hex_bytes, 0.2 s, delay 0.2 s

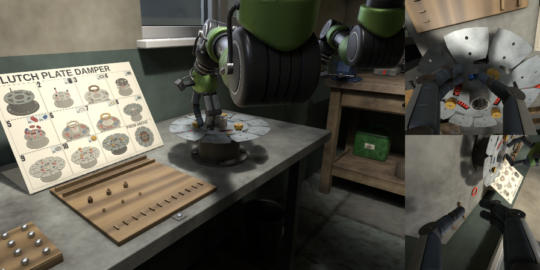R 287 187 1084, -83 52 -18, -40 -79 -47, 26, tips 0 -23 146, 12 21 147, -12 21 147. L 1 241 813, 0 100 1, -51 -1 86, 24, tips 0 18 143, 12 -24 146, -12 -23 146. Base. Camera 347, 0 32 95, 100 1 0

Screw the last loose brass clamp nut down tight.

8048047FD800800800CB480080080080080080080080080085891F7FD800800800AA58008008008008008008008008007FD7F5804
